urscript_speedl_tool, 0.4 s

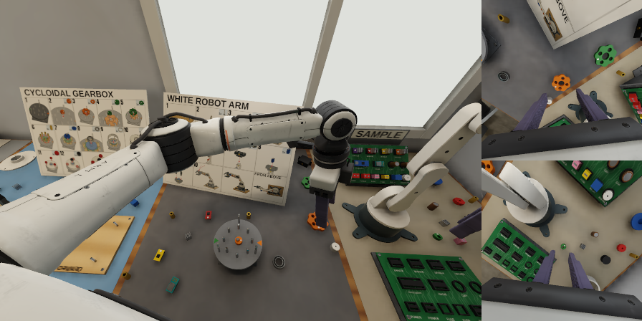R 540 420 205, -1 100 0, 88 1 48, 35. L 226 427 257, 21 97 -14, 55 0 84, 73. Base. Head 18 44. Camera 498, 0 69 72, 100 0 0

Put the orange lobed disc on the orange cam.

speedl(in_tool([0.008, 0.009, 0.018, 0.00, -0.01, -0.02]), a=5) # right
rq_move(186) # right
speedl(in_tool([0.000, 0.000, 0.000, 0.00, 0.00, 0.00]), a=5) # left
rq_move(109) # left
set_base([0.000, 0.000, 0.000])
set_head([0.00, 0.00])
